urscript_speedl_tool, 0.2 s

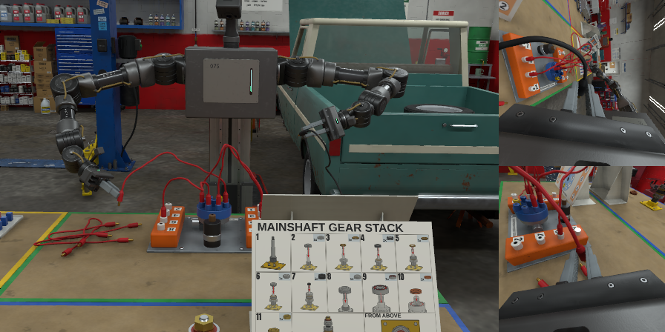R -423 542 1610, 79 44 -42, -29 -32 -90, 15. L 202 342 1716, -92 27 -28, -35 -89 31, 15. Base. Camera 697, 1 26 96, 100 -2 0

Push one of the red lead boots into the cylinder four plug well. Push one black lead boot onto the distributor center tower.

speedl(in_tool([0.063, -0.095, 0.030, -0.01, 0.02, 0.42]), a=5) # right
rq_move(255) # right
speedl(in_tool([-0.210, -0.029, 0.170, 0.12, 0.06, 1.34]), a=5) # left
rq_move(255) # left
set_base([0.000, 0.000, 0.00])
